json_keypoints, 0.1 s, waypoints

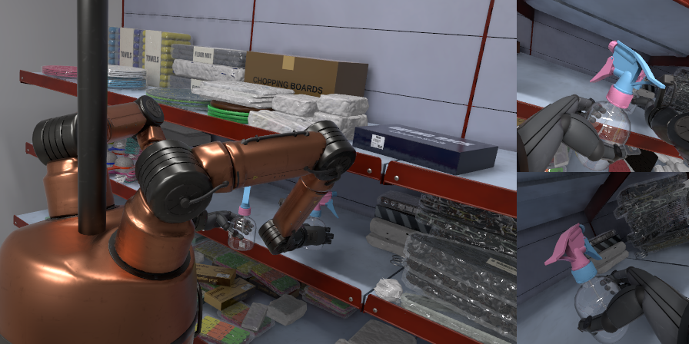R 602 -120 1221, 76 58 -30, 60 -80 -1, 62, tips 12 2 105, 17 76 105, 3 77 105, -11 78 102. L 421 -19 1228, 36 -86 -35, -92 -38 -1, 61, tips 12 -2 104, 18 -75 105, 3 -77 105, -10 -77 102. Camera -484 -770 1720, 75 60 -27, 64 -76 10
{"right": {"points": [510.1, -189.4, 1256.1, 576.8, -87.4, 1221.1, 626.2, -153.2, 1220.3], "thumb": [12.4, 1.6, 104.6], "index": [17.1, 75.9, 105.2], "middle": [2.8, 77.0, 105.1], "ring": [-11.0, 78.2, 101.7]}, "left": {"points": [377.9, 84.7, 1269.8, 383.5, -34.6, 1227.4, 458.8, -3.6, 1228.4], "thumb": [11.6, -2.0, 104.4], "index": [17.7, -75.5, 105.5], "middle": [3.2, -76.6, 105.3], "ring": [-10.5, -76.7, 102.0]}}

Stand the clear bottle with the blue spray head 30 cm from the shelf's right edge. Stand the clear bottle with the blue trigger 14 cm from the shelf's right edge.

{"right": {"points": [505.3, -249.5, 1262.8, 582.8, -158.3, 1227.6, 619.7, -215.2, 1226.9], "thumb": [12.4, 34.7, 99.8], "index": [16.8, 59.5, 105.0], "middle": [3.1, 68.3, 104.3], "ring": [-9.9, 73.4, 102.1]}, "left": {"points": [378.0, 84.6, 1270.0, 390.4, -31.9, 1227.8, 452.1, -6.4, 1228.3], "thumb": [13.6, -35.0, 100.4], "index": [17.2, -56.6, 104.6], "middle": [3.2, -66.3, 104.4], "ring": [-10.0, -70.9, 102.1]}}
